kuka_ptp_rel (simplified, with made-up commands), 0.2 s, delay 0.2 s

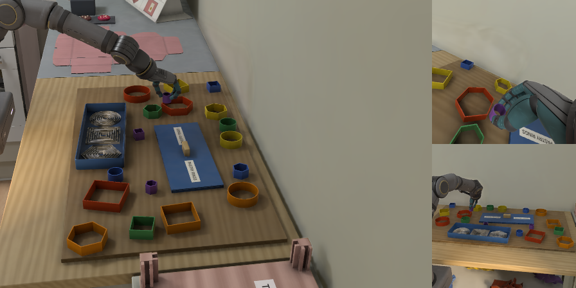R joints 10 42 -8 71 46 38 -28, 660 -61 956, 6 37 -93, 99 -13 1, 20, tips 13 23 105, 17 57 106, 3 55 105. Torso joints 516. Base. Camera 516 -1568 1661, 17 85 -50, 98 -18 3

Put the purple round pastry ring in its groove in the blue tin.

PTP_REL {A1 4.40, A2 -7.09, A3 2.38, A4 11.32, A5 3.75, A6 1.20, A7 -10.27}
GRIP(5.7)
